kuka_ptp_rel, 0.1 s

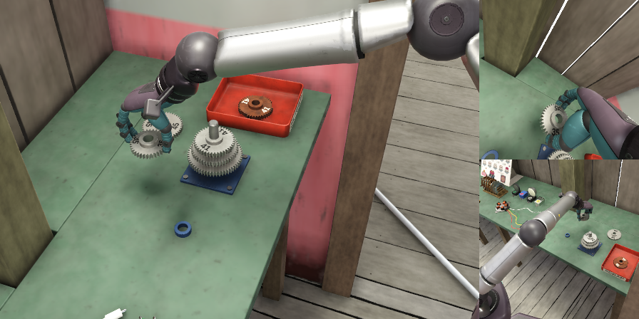R joints 1 59 43 57 -54 40 26, 746 245 145, 1 0 -100, 95 31 1, 61, tips 15 8 124, 24 84 125, 7 85 125, -10 43 56, -22 42 51. Torso joints 701. Camera 89 660 841, 51 -50 -70, -71 -70 -1

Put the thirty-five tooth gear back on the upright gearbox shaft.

PTP_REL {A1 2.57, A2 -2.30, A3 -0.42, A4 3.47, A5 0.54, A6 -1.22, A7 0.96}
GRIP(46.3)
